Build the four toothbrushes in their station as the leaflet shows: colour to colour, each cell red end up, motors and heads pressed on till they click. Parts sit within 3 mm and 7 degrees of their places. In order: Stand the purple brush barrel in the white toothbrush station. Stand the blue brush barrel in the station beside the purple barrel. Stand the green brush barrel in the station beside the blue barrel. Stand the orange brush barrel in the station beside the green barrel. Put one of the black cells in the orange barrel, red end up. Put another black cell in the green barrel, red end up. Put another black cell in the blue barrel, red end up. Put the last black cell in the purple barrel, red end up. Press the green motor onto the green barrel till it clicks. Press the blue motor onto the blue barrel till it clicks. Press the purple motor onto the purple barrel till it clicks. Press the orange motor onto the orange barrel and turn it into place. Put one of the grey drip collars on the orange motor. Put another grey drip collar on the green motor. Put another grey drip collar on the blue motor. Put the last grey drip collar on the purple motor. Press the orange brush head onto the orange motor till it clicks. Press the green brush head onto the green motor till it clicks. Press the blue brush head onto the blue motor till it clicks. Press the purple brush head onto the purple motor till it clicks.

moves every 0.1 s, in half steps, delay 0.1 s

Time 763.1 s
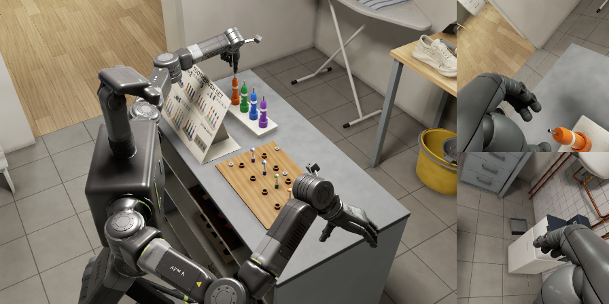C543 R566748442500600500600500505096t515488623i521606624m504606625r487607622l472604602e493733388 L495789704502600499518499402042t515486626i522418627m506440618r490460566l478461559e435742631

Lt500526497i494476496m501518460
L497496497i494487497m501506475
Lm501500488
hold
Li500499500
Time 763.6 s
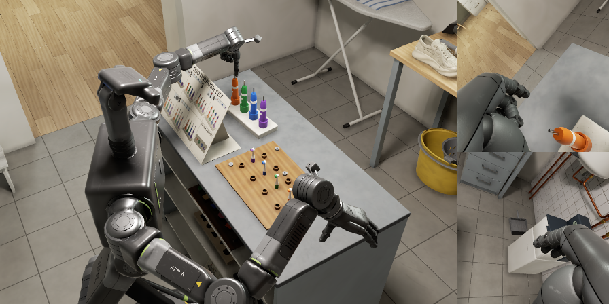C543 R566748442500600500600500505096t515488623i521606624m504606625r487607622l472604602e493733388 L495788704502600499518499402070t515511623i515395624m506457576r490460566l478461559e435742631

hold
hold
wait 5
L504488483t500490501i500504501
L513480466500504500500t500485502i499510502
L521484444500508500500t500485498i499512501
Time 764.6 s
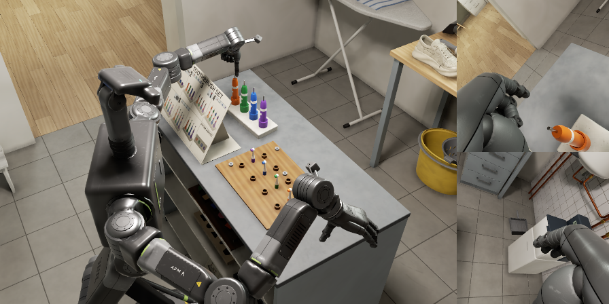C543 R566748443500600500600500505096t515488623i521606624m504606625r487607622l472604602e493733388 L497787700502600499517499402061t515503624i515399625m506456575r490460566l478461559e434741632

L528496427500514500500t500487492i500514496
L536504412500518500500t501488485i501512492
L541508403499522502500t501490485i501512484
L542508399499526502500t501491490i501511486
L543508397500528500500t500495495i501509491
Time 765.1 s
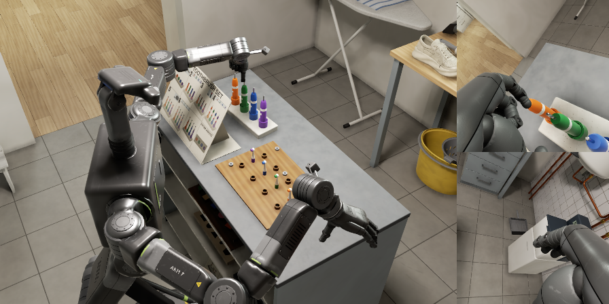C543 R566748442500600500600500505096t515488623i521606624m504606625r487607622l472604602e493733388 L507788678501600499500499400030t516484608i516421610m506456575r490460566l478461559e429740632

L543506397500530500500i500503497
L544508396499534502500i500501499
L543508397497534500500t500497499i500502499m500500499r500500499l501500499
L544506396498536499500t500499500i500501500r500499500l501500500
L542506399500536500500t500498500i500502500
